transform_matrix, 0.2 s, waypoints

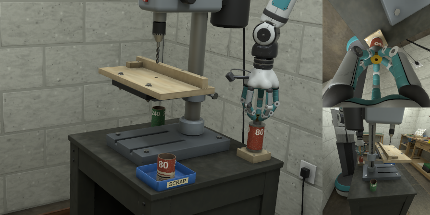R 450 111 141, -1 1 -100, -21 -98 0, 24, tips 0 -20 146, 19 -6 146, 12 16 146, -12 17 145, -18 -6 146. Camera -207 1484 575, 58 -77 -28, -79 -61 5
matrix: 0.977 -0.215 -0.010 0.450 -0.215 -0.977 0.006 0.111 -0.011 -0.003 -1.000 0.141; gripper: 0.024; thumb: 0.000 -0.020 0.146; index: 0.019 -0.006 0.146; middle: 0.012 0.016 0.146; ring: -0.012 0.017 0.145; little: -0.018 -0.006 0.146

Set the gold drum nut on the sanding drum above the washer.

matrix: 0.778 -0.628 -0.007 0.451 -0.628 -0.778 0.000 0.110 -0.005 0.005 -1.000 0.140; gripper: 0.009; thumb: 0.000 -0.014 0.143; index: 0.014 -0.002 0.143; middle: 0.006 0.009 0.142; ring: -0.007 0.011 0.142; little: -0.010 -0.004 0.142
